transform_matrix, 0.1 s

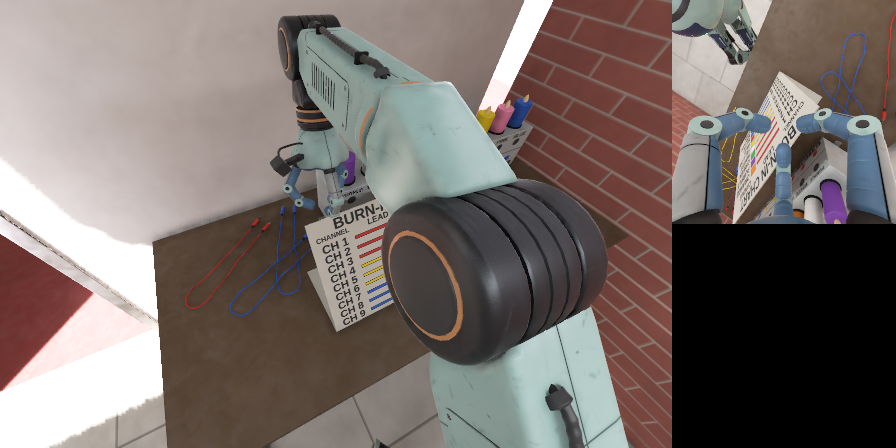R 325 442 336, -22 -19 -96, 53 80 -28, 32, tips 0 -24 133, 21 11 133, -21 11 132. Base. Head 30 51. Camera 39 249 714, 54 32 -78, 51 -86 0
matrix: -0.817 0.531 -0.224 0.325 0.571 0.799 -0.190 0.442 0.078 -0.283 -0.956 0.336; gripper: 0.032; thumb: 0.000 -0.024 0.133; index: 0.021 0.011 0.133; middle: -0.021 0.011 0.132
base: 0.000 0.000 0.000
head: 0.530 0.890

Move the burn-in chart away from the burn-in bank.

matrix: -0.826 0.538 -0.169 0.382 0.561 0.814 -0.150 0.424 0.057 -0.219 -0.974 0.335; thumb: 0.000 -0.024 0.132
